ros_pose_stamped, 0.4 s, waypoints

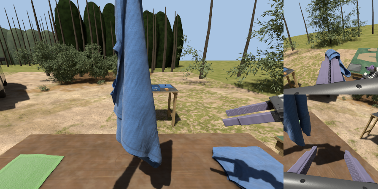R 554 -317 1206, 55 67 -50, 77 -63 0, 80. L 549 53 1691, 51 -86 -3, -86 -51 0, 3. Base. Head 0 17. Camera 163 0 1414, 95 0 -30, 0 -100 0
right_pose: {position: {x: 0.5542, y: -0.3171, z: 1.2060}, orientation: {x: -0.783, y: -0.372, z: -0.451, w: 0.213}}
right_gripper: {position: 0.0804}
left_pose: {position: {x: 0.5494, y: 0.0527, z: 1.6905}, orientation: {x: 0.624, y: -0.355, z: 0.606, w: 0.342}}
left_gripper: {position: 0.0027}
base: {forward: 0.0000, left: 0.0000, turn_left: 0.000}
head: {pan: 0.000, tilt: 0.302}

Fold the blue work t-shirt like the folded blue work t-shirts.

right_pose: {position: {x: 0.5536, y: -0.3147, z: 1.2060}, orientation: {x: -0.786, y: -0.370, z: -0.449, w: 0.210}}
left_pose: {position: {x: 0.5497, y: 0.0541, z: 1.6913}, orientation: {x: 0.627, y: -0.350, z: 0.608, w: 0.338}}
left_gripper: {position: 0.0000}
